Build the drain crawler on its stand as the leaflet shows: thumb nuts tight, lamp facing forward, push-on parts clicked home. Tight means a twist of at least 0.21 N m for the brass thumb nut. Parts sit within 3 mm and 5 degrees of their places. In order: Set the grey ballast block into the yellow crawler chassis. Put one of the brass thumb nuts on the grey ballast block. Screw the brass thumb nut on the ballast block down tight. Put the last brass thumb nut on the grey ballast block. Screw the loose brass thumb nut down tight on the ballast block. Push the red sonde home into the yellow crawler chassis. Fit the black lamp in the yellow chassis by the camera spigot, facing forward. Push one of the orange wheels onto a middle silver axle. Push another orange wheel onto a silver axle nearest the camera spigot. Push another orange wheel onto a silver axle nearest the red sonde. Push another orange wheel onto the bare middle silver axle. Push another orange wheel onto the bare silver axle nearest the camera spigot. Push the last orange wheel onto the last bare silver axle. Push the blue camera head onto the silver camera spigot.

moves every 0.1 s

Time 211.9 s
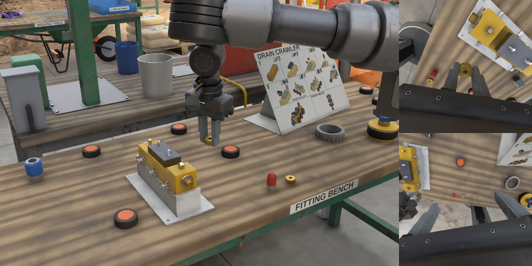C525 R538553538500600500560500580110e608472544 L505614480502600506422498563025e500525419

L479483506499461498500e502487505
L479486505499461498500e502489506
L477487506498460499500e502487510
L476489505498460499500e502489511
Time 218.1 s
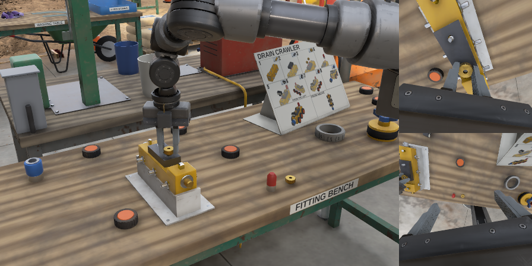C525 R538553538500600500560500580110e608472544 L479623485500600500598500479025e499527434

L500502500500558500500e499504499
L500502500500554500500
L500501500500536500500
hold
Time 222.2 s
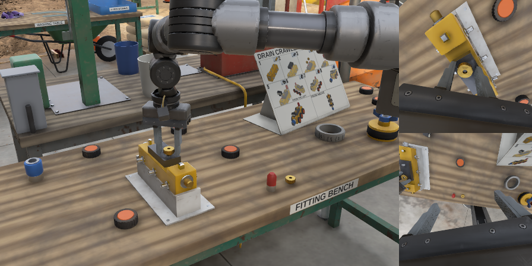C525 R538553538500600500560500580110e608471544 L479624485500600500401500514038e498533432

L501500500500443500500e500499500
L501500500500442500500e501497502
L500500500500442500500
L500499500500442500500e500501500
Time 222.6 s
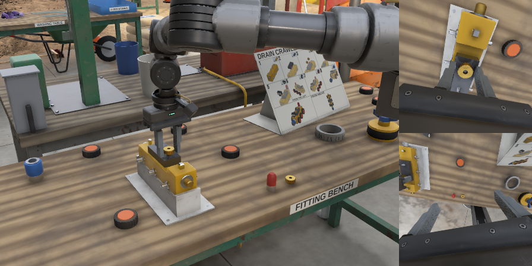C525 R538553538500600500560500580110e608472544 L479624485500600500421500438038e499533432

L500499500500447500500e500497501
L500500500500467500500
L501500500500487500500
hold
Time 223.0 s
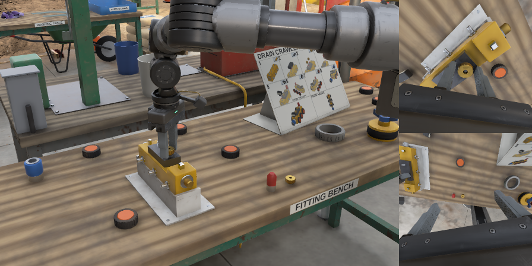C525 R538553538500600500560500580110e608472544 L479624485500600500461500408038e499532432

L500500500500500500462
hold
hold
hold
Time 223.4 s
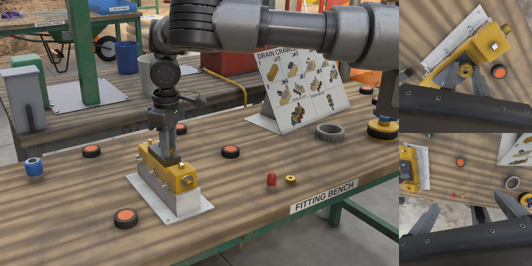C525 R538553538500600500560500580110e608472544 L479624485500600500461500408026e499532432

L500500500500506500500
L500500500500525500500
L500500500500544500500
L500500500500555500500
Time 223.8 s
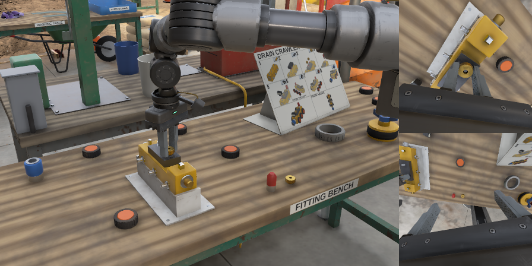C525 R538553538500600500560500580110e608472544 L479624485500600500434500425026e499531433

L500500500500558500500e501490503
L500500500500558500500
L500500500500558500500
L500500500500558500500
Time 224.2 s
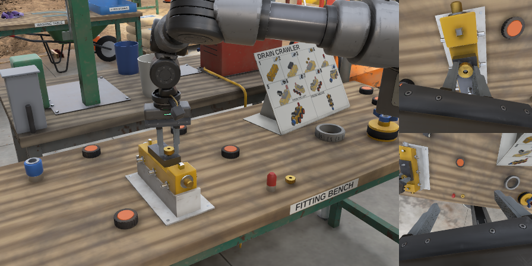C525 R538553538500600500560500580110e608471544 L479624485500600500400500495026e499528434

L500500500500557500500
L500500500500557500500e500501499
L500500500500558500500
L500500500500558500500e500502500
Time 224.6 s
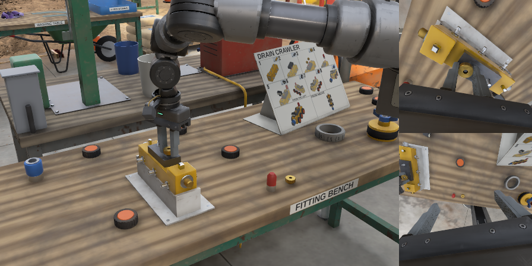C525 R538553538500600500560500580110e608471544 L479624485500600500427500569026e499527434

L500500500500558500500
L499500500500558500500e500501500
L499500500499558500500e500501501
L499500500500558500500
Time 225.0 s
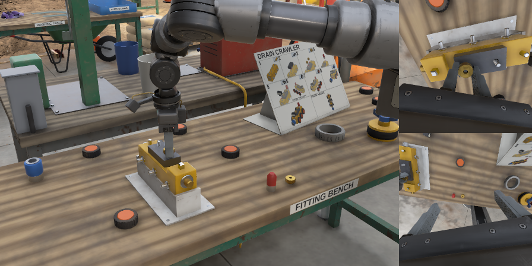C525 R538553538500600500560500580110e608472544 L479624485500600500489500599026e499527434

L499500500500558500500e500500501
L499500500500557500500
L499500500500557500500e499503499
L499500500500558501500
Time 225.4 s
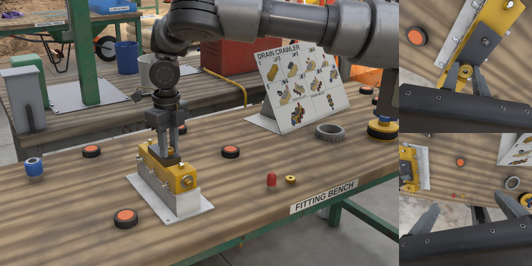C525 R538553538500600500560500580110e608471544 L479624485500600500571500570026e499527434

L500500500500558500500e500500500
L500500500500558500500e500502500
L500500500500558500500
L500500500500558500500e500500500
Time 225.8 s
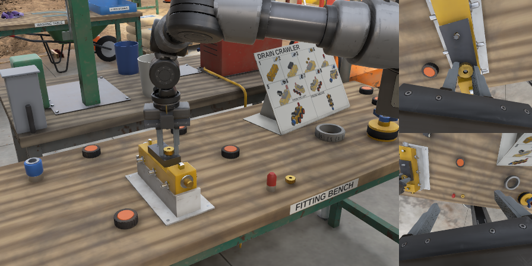C525 R538553538500600500560500580110e608471544 L479624485500600500600500497026e499527434

L500500500500558500500
L500500501500558500500e500501500
L500500500500552500500
L500500500500533500500
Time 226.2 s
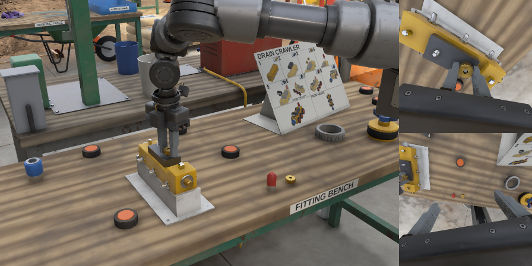C525 R538553538500600500560500580110e608472544 L479624485500600500569500427026e499527434

L500500500500514500500
hold
hold
L500500500500500500512
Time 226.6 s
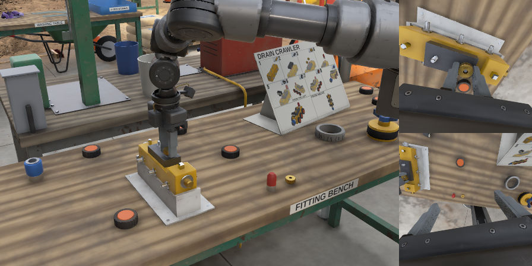C525 R538553538500600500560500580110e608472544 L479624485500600500559500419026e499526435

hold
hold
hold
L501500500500499500500
L501500500500485500500
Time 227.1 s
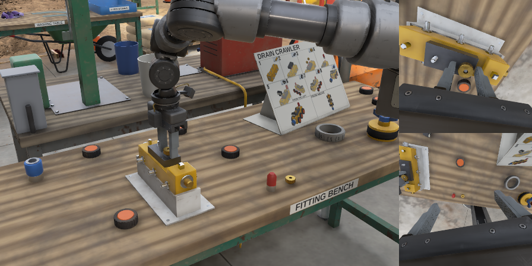C525 R538553538500600500560500580110e608472544 L479624485500600500560500420038e499526435

L500500500500464500500
L500499500500449500500
L500500500500444501500
L500500500500442501500
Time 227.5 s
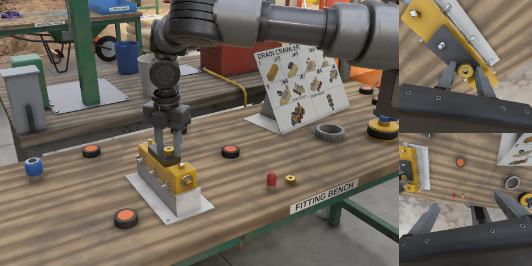C525 R538553538500600500560500580110e608472544 L479624485500600500591500459038e499530433

L500500500500442500500
L501500500500442500500
L501500500500442500500e500500500
L500500500500443500500
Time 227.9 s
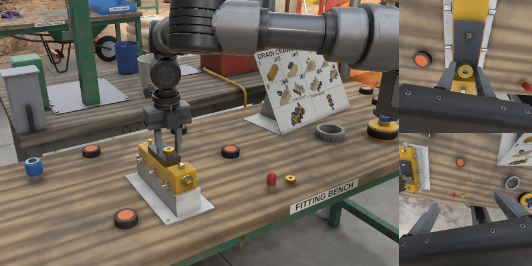C525 R538553538500600500560500580110e608472544 L479624485500600500588500547038e499533432

L500499501500442500500e500498500
L500500500500443500500e500500500
L500499501500443501500
L500500500500442500500e500499499
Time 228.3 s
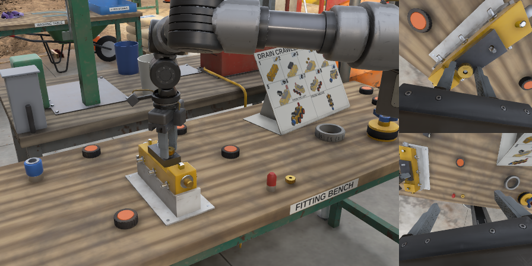C525 R538553538500600500560500580110e608471544 L479624485500600500528500596038e499533432

L500500500500442500500
L500499500500442500500e500499500
L501500500500442500500e500499500
L501500500500442500500
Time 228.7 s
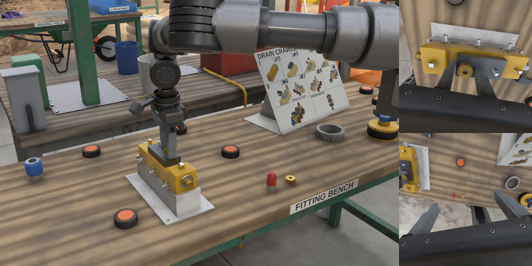C525 R538553538500600500560500580110e608471544 L479624485500600500450500586038e499533432

L500500500500443500500e500499500
L500500500500442500500
L500500500500442500500e500498500
L500500500500442500500e500498500
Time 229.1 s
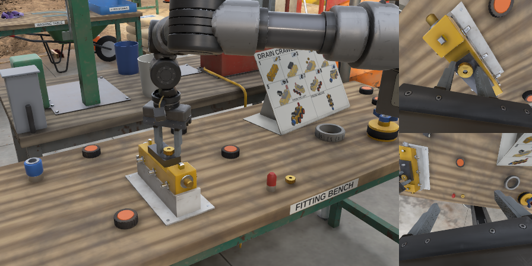C525 R538553538500600500560500580110e608471544 L479624485500600500403500524038e498533432

L500499500500442500500e500499500
L501499500500442500500e501497502
L501500500500443500500
L500499500500442500500e500500500
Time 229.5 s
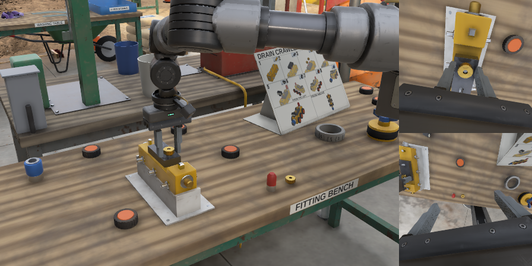C525 R538553538500600500560500580110e608472544 L479624485500600500415500447038e499533432

L500499500500442500500e500498501
L500500500500456500500
L501501500500478500500
L500500500
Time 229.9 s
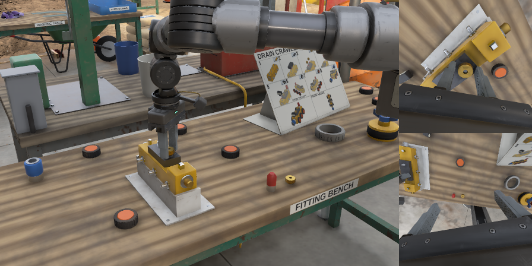C525 R538553538500600500560500580110e608472544 L479624485500600500460500408038e499533432

L500500500500500500462
hold
hold
hold
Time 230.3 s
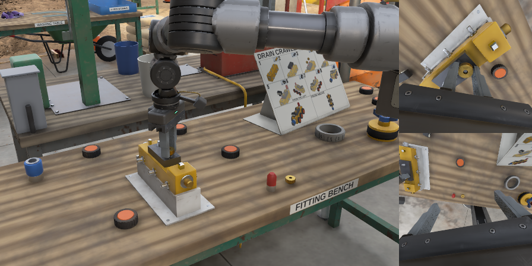C525 R538553538500600500560500580110e608472544 L479624485500600500460500408027e499533432

hold
L500499500500514500500
L500500500500535500500
L500500500500551500500
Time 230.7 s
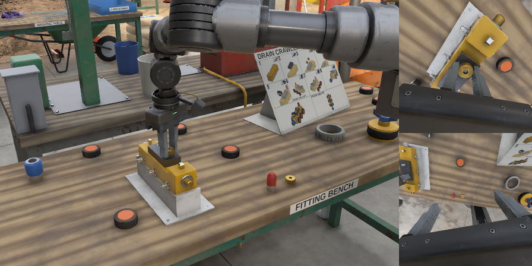C525 R538553538500600500560500580110e608472544 L479624485500600500434500424027e499532432

L500500500500557500500e501490503
L500500500500558500500
L500500500500558500500
L500499500500558500500
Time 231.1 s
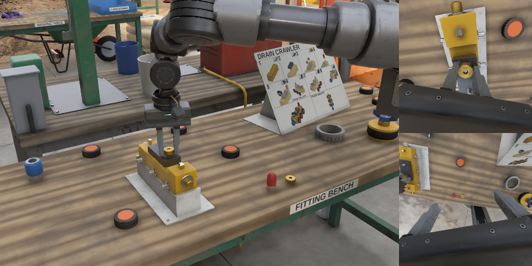C525 R538553538500600500560500580110e608471544 L479624485500600500400500495027e499529434

L500499500500558500500
L500500500500558500500
L500500500500558500500e500501500
L500500500500558500500
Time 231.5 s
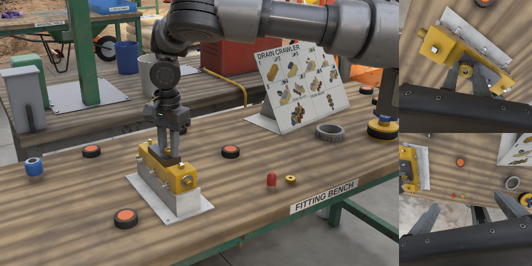C525 R538553538500600500560500580110e608471544 L479624485500600500427500569027e499527434

L500500500500558500500e500502500
L500500500499558500500
L500500500500557500500e500500501
L500500500500558500500e500501501
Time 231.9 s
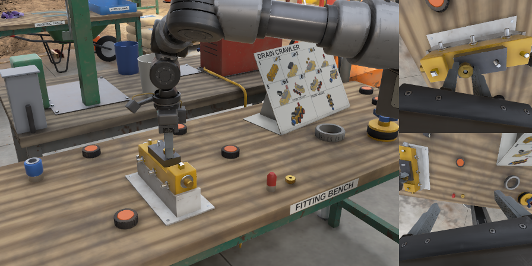C525 R538552538500600500560500580110e608472544 L479624485500600500499500600027e499527434

L500499500499558500500
L500499500500558500500e500501501
L500499500500558500500
L500500500500558500500e499504499
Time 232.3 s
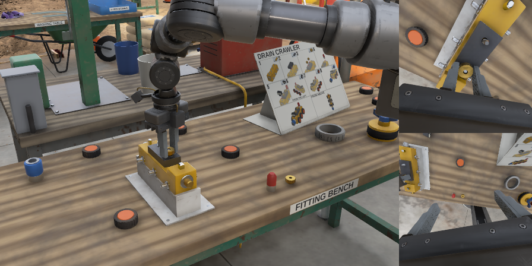C525 R538553538500600500560500580110e608472544 L479624485500600500564500577027e499527434

L500500500500558500500
L500500500500557500500e500501501
L500500500500558500500
L500500500500557500500e500500500
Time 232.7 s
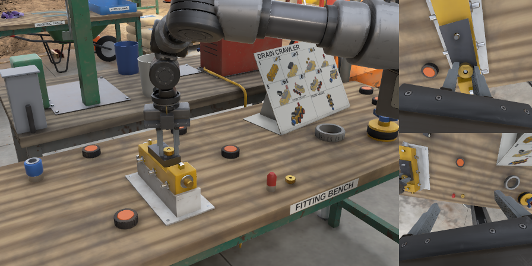C525 R538553538500600500560500580110e608472544 L479624485500600500600500507027e499527434

L500500500500558500500e499503499
L500500500500558500500
L500499500500558500500
L500499500500544500500
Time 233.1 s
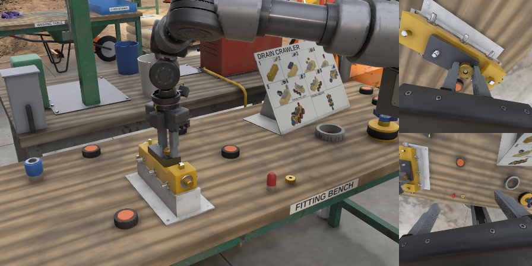C525 R538553538500600500560500580110e608471544 L479624485500600500574500433027e499526435

L500499500500523500500
hold
hold
hold
L500499500500499500511
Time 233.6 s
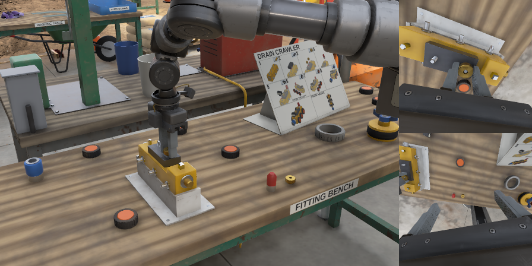C525 R538553538500600500560500580110e608471544 L479624485500600500559500419027e500525435

hold
hold
hold
L500500500500495500500
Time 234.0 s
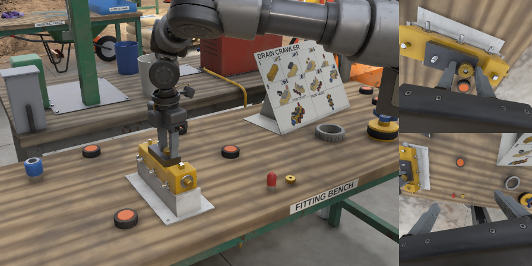C525 R538553538500600500560500580110e608471544 L479624485500600500560500420038e500525435

L500500500500476500500
L501500500500456500500
L501500500500445500500
L500500500500443501500
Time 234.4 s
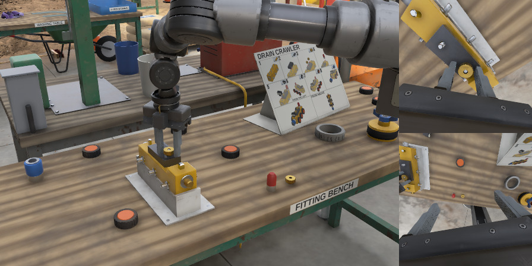C525 R538553538500600500560500580110e608471544 L479624485500600500591500459038e499528434

L500500500500443501500e499508497
L500500500500442500500
L501500501500442500500
L501500500500442500500
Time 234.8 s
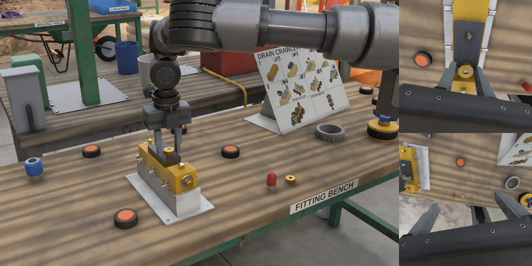C525 R538553538500600500560500580110e608471544 L479624485500600500593500538038e499532433

L500500500500443500500e500502500
L500500500500442500500e500499500
L500499501500442500500
L500499500500442500500e500500500
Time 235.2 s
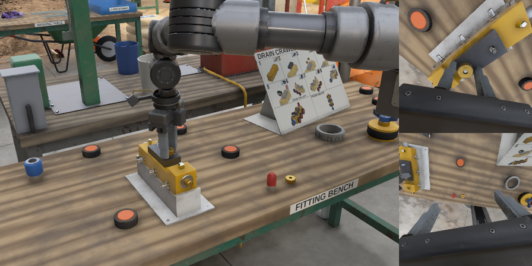C525 R538553538500600500560500580110e608471544 L479624485500600500528500596038e498533432

L500500500500443500500
L501500500500442500500e500497500
L500500500500442500500e500498500
L500500500500443500500
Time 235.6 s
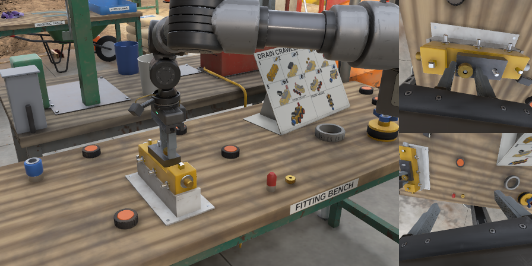C525 R538553538500600500560500580110e608471544 L479624485500600500450500586038e498533432

L501500500500442500500e500500500
L501500500500443500500
L500500500500442500500e501495503
L500500500500442500500
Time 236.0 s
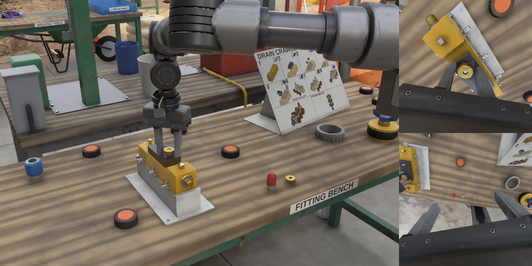C525 R538553538500600500560500580110e608471544 L479625485500600500403500524038e498533432

L500499500500442500500e500500499
L500499500500442500500e500498501
L500500500500442500500
L500500500500443500500e500500500
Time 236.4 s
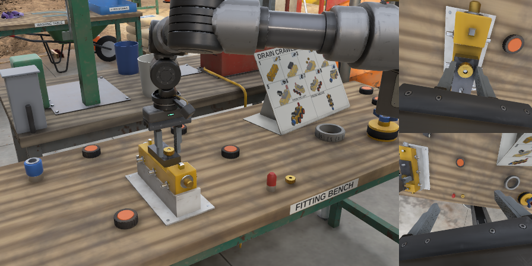C525 R538553538500600500560500580110e608471544 L479624485500600500415500447038e499533432

L500500500500442500500e500500500
L500499500500447500500
L501499500500466500500
hold
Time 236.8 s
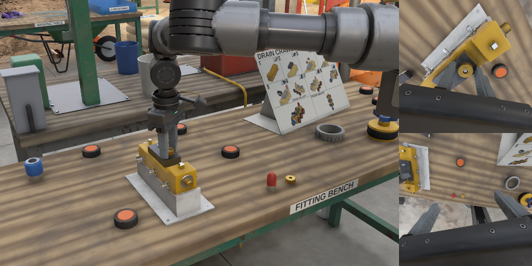C525 R538553538500600500560500580110e608471544 L479624485500600500460500408038e498534432

L501500500500498500500
L500500500500500500463
hold
hold
hold
